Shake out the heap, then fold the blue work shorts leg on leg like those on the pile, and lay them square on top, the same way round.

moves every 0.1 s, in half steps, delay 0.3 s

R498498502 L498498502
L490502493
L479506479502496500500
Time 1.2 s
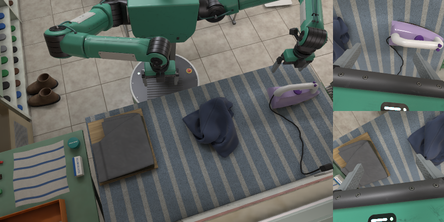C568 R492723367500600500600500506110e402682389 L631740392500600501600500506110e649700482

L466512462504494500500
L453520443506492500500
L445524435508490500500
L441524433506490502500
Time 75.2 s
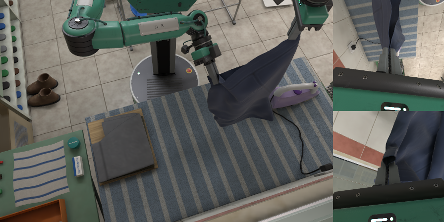C568 R541691350538551423558552563004e429652373 L586641358507600498510501600003e621609441

R477472489503488520500 L508514506496532496500
R479472489503488520500 L508514506496532496500
R479472489503488520500 L508516506496532496500e522524501
R479472489503486522500 L506516506496534496500
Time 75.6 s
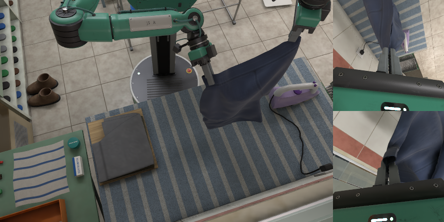C568 R536686347536559428542558570004e423644376 L588645359510599496534501594003e624613442

R479470489503486522500 L506516504496534496500
R479470489503488520500 L506516506494532496500
R477470489503488520500 L506516506494532496500
R479472489503486520500 L504514506496532494500
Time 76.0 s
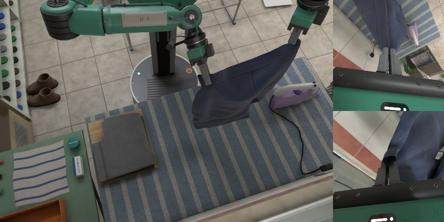C568 R532681344533567433525562574004e420639378 L590649360511599490556502583003e629617444

R479472487503486522500 L504516506496534494500
R477472487503488522500 L504516506496532496500
R477472489503488520500 L506516506496532496500
R479472489503486520500 L506514506496532496500
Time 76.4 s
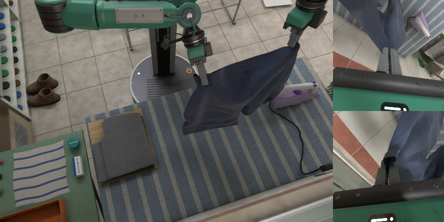C568 R528675341529573438507563577004e419635380 L591653360511598484575502566003e633621446

R479472489503486522500 L506514506496534496500e518528505
R480474491503488520500e510482509 L504514504496532496500e518528503
R482476493501490516500 L504512504496526496500
R484480495501492512500 L502508506496518498500
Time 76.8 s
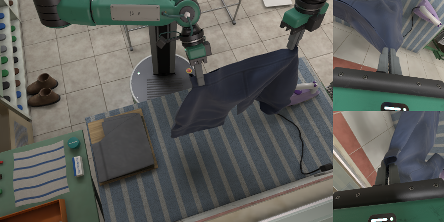C568 R524669338522579443489560579004e419631381 L593657361509597479589501546003e637626449

R488488497 L498502506498508498500
L496498504
hold
R496498504 L498498502500500500500
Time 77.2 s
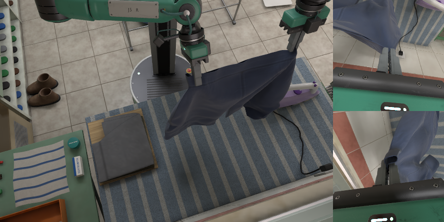C568 R521665336517582446476557579004e420629383 L595660362508597475596500529003e640630451

hold
L498496504
hold
hold
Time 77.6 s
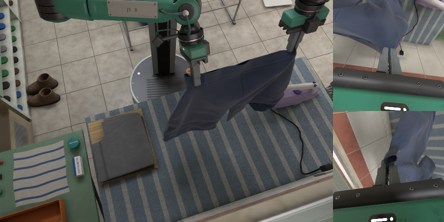C568 R521665335517582446477557579004e419629383 L594660361508597475596500529003e640630450

hold
hold
hold
hold
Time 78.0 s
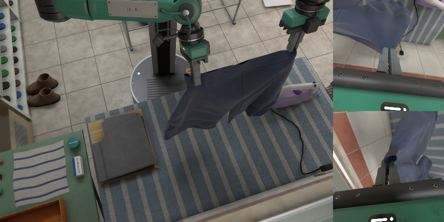C568 R521665336517582446477557579004e419629383 L594660361508597475596500529003e640630450

hold
hold
hold
hold
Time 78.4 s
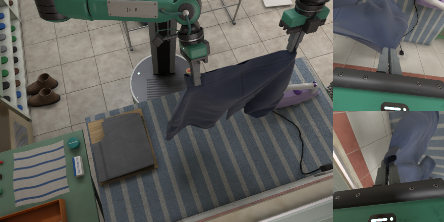C568 R521665335517582446477557579004e419629383 L594660361508597475596500529003e640630450

hold
hold
hold
hold
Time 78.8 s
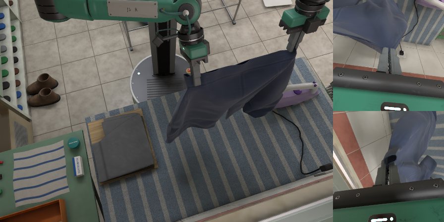C568 R521665335517582446477557579004e419629383 L594660361508597475596500529003e640630450

hold
hold
hold
hold
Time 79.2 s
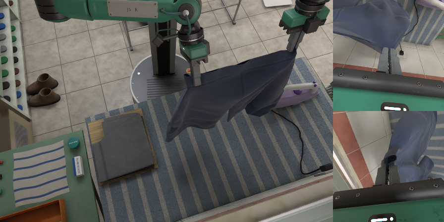C568 R521665335517582446477557579004e419629383 L594660361508597475596500529003e640630450

hold
hold
hold
hold
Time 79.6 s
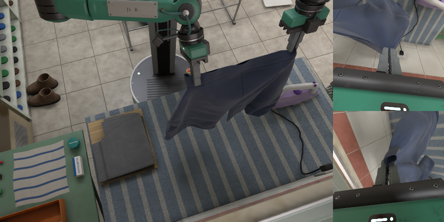C568 R521665335517582446477557579004e419629383 L594660361508597475596500529003e640630450

hold
hold
hold
hold
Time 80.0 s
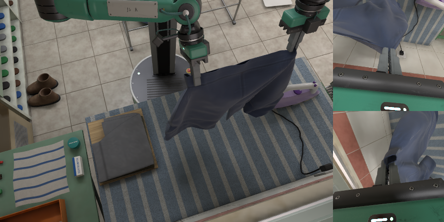C568 R521665335517582446477557579004e419629383 L594660361508597475596500529003e640630450

hold
hold
hold
hold
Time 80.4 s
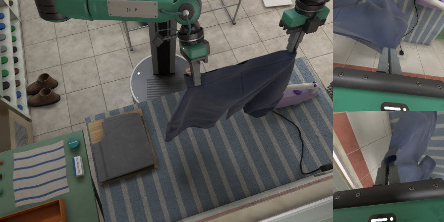C568 R521665335517582446477557579004e419629383 L594660361508597475596500529003e640630450

hold
hold
hold
hold
